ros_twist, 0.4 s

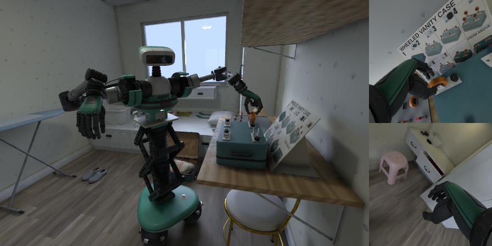R 423 -490 1116, 1 1 -100, 82 -57 0, 42, tips 15 18 125, 21 75 125, 4 76 125, -12 76 122, -28 78 109. L 567 308 1066, 3 2 -100, -79 -61 -4, 28, tips 15 -25 124, 24 -69 126, 6 -68 125, -10 -41 64, -22 -40 58. Base. Camera 1103 -626 1336, -75 59 -30, 63 78 -4

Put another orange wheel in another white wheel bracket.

right_twist: {linear: {x: 0.000, y: 0.000, z: 0.000}, angular: {x: 0.00, y: 0.00, z: 0.00}}
right_gripper: {position: 0.042}
right_thumb: {thumb_x: 0.000, thumb_y: 0.000, thumb_z: 0.000}
right_index: {index_x: 0.000, index_y: 0.000, index_z: 0.000}
right_middle: {middle_x: 0.000, middle_y: 0.000, middle_z: 0.000}
right_ring: {ring_x: 0.000, ring_y: 0.000, ring_z: 0.000}
right_little: {little_x: 0.000, little_y: 0.000, little_z: 0.000}
left_twist: {linear: {x: -0.087, y: 0.154, z: -0.007}, angular: {x: 0.00, y: 0.00, z: 0.27}}
left_gripper: {position: 0.031}
left_thumb: {thumb_x: 0.000, thumb_y: 0.000, thumb_z: 0.000}
left_index: {index_x: 0.000, index_y: 0.000, index_z: 0.000}
left_middle: {middle_x: 0.000, middle_y: 0.000, middle_z: 0.000}
left_ring: {ring_x: 0.000, ring_y: 0.002, ring_z: 0.003}
left_little: {little_x: 0.002, little_y: 0.001, little_z: 0.004}
cmd_vel: {linear: {x: 0.000, y: 0.000}, angular: {z: 0.000}}
